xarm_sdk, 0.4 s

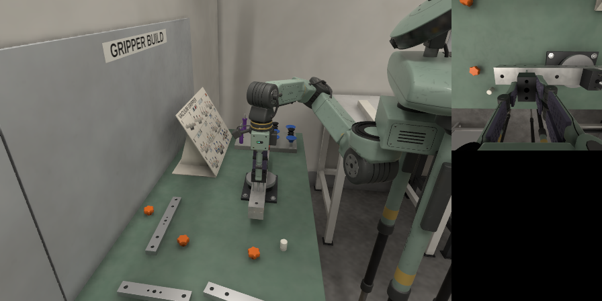R 535 46 170, 0 0 -100, 18 -98 0, 31. Base. Camera 355 824 644, 31 -84 -45, -94 -35 -1
arm.set_servo_cartesian([535.4, 46.4, 169.8, -179.9, 0.1, 10.4])
arm.set_gripper_position(221)
base.move(0.0, 0.0, 0.0)

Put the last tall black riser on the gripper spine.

arm.set_servo_cartesian([535.8, 46.4, 133.9, -179.8, 0.0, 10.2])
arm.set_gripper_position(143)
base.move(0.1, 0.0, 0.0)
